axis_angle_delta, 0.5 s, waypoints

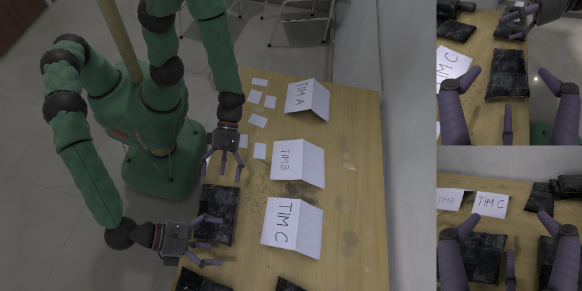R 519 491 130, -18 92 -34, 78 35 53, 102. L 339 451 117, 86 8 -50, 33 -84 43, 102. Camera 587 511 825, -45 -12 -89, -25 97 0

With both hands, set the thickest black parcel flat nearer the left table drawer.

right position: -0.1 0.4 -4.2; rotation: -0.95 -0.19 -0.25 4.3
left position: -0.1 0.1 -4.0; rotation: 0.10 -0.99 -0.11 5.4
